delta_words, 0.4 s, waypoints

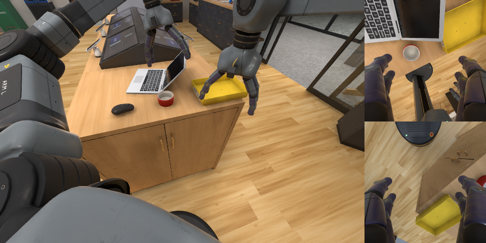R 160 301 379, 0 100 0, -88 0 47, 151, tips 22 -87 176, 22 87 176, -22 87 176, -22 -87 176. L -62 252 611, 23 97 -10, 96 -24 -12, 151, tips 22 88 176, 22 -88 176, -22 -88 176, -22 88 176. Camera 484, 0 74 67, 100 0 0

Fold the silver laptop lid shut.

R up 1 tipaway 0 L right 33 up 43 away 26 tipaway 4 ccw 6 tipleft 6
